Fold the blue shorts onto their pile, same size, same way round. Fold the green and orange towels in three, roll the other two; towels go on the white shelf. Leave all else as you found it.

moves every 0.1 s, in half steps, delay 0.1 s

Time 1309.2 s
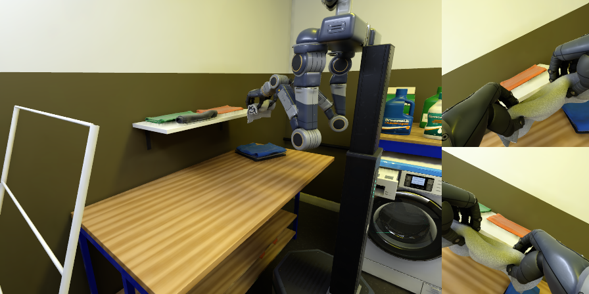C516 R562539597453588506429458556018t516529625i521561626m504562626r488556622l473557609e655563565 L542539574488588547565542437016t516472625i521441626m504441626r487447622l472446610e584563484

R483498517502502503500 L482498516
R483500517 L482498516502498503500
R483500517502500503500 L482498516
R483498517 L482498516
R482498516501500502500 L482498516504500502500
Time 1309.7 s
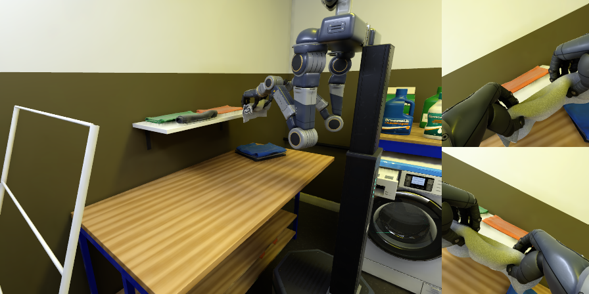C516 R556539602451587508430455556018t516529625i521561626m504562626r488556622l473557609e651563567 L536539579486587547565544438016t516472625i521441626m504441626r487447622l472446610e583563490

R482498516 L480500517
R482500516502502503500 L479500515
R481498519 L482498516502500503500
R483500517 L482500516
R482500516501500502500 L482500516502498503500
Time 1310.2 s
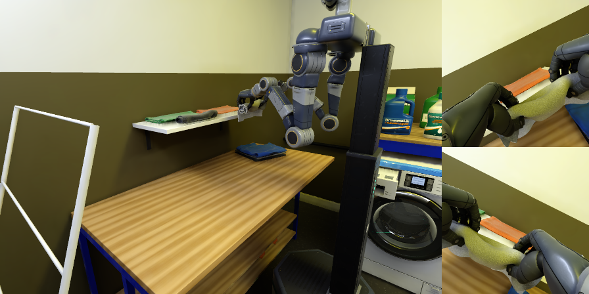C516 R551539607450586509431454556018t516529625i521561626m504561626r488556622l473557609e646563569 L530539584485586549564547439016t516472625i521441626m504441626r487447622l472446610e581563494

R482500516502500503500 L482500516
R482502516 L481502514503500500500
R482500516501502504500 L479500515504500502500
R480500517 L482502516
R480502517501500502500 L482500516
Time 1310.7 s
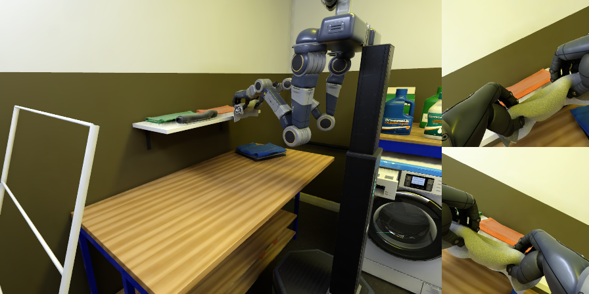C516 R545540613447584510433452556018t516529625i521561626m504561626r488556622l473557609e642563571 L524540589483584551564549440016t516472625i521441626m504441626r487447622l472446610e579562498

R482500516 L480500517
R482500516 L480502517
R480500517 L481500514
R482502516 L481500514
R482502516 L482502516
